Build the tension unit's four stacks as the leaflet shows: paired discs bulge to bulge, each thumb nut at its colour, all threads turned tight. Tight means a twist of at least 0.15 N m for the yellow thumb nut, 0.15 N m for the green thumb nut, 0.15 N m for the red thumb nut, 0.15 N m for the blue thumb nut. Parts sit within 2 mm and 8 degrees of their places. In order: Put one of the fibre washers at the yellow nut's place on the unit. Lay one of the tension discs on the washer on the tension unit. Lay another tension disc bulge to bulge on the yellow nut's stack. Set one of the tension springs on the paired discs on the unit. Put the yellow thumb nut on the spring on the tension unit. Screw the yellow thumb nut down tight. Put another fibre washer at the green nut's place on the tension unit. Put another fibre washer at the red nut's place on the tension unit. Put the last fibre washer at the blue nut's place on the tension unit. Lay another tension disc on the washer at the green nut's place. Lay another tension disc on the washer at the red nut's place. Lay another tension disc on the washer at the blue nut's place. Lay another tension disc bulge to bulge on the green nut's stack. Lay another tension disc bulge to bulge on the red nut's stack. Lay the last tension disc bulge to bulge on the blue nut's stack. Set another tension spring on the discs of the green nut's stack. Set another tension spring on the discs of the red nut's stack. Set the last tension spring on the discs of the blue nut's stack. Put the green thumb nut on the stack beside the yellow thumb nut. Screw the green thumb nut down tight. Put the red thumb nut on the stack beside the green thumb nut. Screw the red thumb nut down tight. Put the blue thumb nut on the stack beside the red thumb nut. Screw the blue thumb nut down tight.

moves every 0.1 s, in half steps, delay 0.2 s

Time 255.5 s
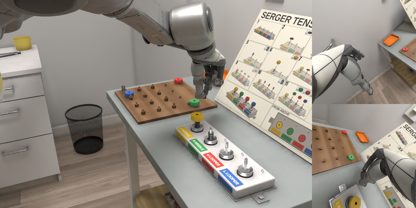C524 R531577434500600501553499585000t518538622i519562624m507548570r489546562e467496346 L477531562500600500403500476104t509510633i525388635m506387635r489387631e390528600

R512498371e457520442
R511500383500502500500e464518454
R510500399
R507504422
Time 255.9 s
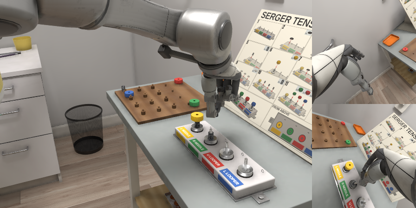C524 R533577407500600501553499585000t518538622i519562624m507548570r489546562e456500331 L477531562500600500403500476104t509510633i525388635m506387635r489387631e390528600

R504508444
R501514470
R499516488
R500512498
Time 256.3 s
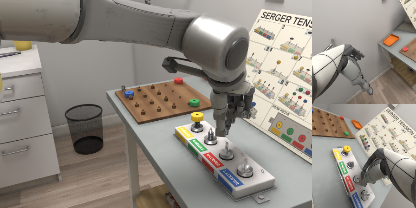C524 R535578390500600501553499585000t518538622i519562624m507548570r489546562e451503324 L477531562500600500403500476104t509510633i525388635m506387635r489387631e390528600

hold
hold
hold
hold
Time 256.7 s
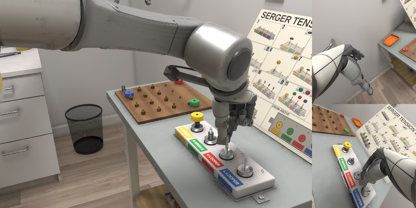C524 R535581388500600501553499585000t518538622i519562624m507548570r489546562e451504324 L477531562500600500403500476104t509510633i525388635m506387635r489387631e390528600

hold
R498498502
R498498504
hold
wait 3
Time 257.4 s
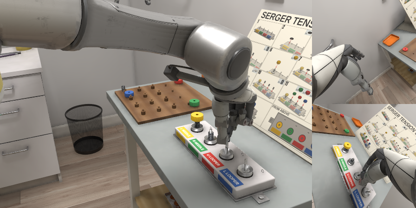C524 R535581389500600501553500585000t518538622i519562624m507548570r489546562e451504324 L477531562500600500403500476104t509510633i525388635m506387635r489387631e390528600

Rt500505498
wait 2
Rt500504499
R498500502
R498502502
